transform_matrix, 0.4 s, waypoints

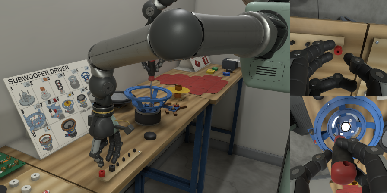R 498 23 1113, -1 -10 -100, 99 -11 0, 29, tips 0 -20 144, 23 4 144, 0 27 146, -23 3 143. L 431 465 922, -1 0 -100, 1 100 0, 18, tips 0 18 145, 23 -15 147, 0 -17 146, -23 20 108. Base. Camera -15 1076 1380, 43 -84 -32, -88 -47 3
right matrix: 0.109 0.994 -0.011 0.498 0.989 -0.109 -0.095 0.023 -0.096 -0.001 -0.995 1.113; gripper: 0.029; thumb: 0.000 -0.020 0.144; index: 0.023 0.004 0.144; middle: 0.000 0.027 0.146; ring: -0.023 0.003 0.143
left matrix: -1.000 0.012 -0.013 0.431 0.012 1.000 0.004 0.465 0.013 0.004 -1.000 0.922; gripper: 0.018; thumb: 0.000 0.018 0.145; index: 0.023 -0.015 0.147; middle: 0.000 -0.017 0.146; ring: -0.023 0.020 0.108
base: 0.000 0.000 0.000

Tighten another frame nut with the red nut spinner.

right matrix: 0.408 0.913 -0.029 0.499 0.908 -0.408 -0.091 0.024 -0.095 0.010 -0.995 1.106; gripper: 0.014; thumb: 0.000 -0.014 0.143; index: 0.023 0.005 0.144; middle: 0.000 0.019 0.145; ring: -0.024 0.002 0.142
left index: 0.023 -0.014 0.147; middle: 0.000 -0.018 0.146
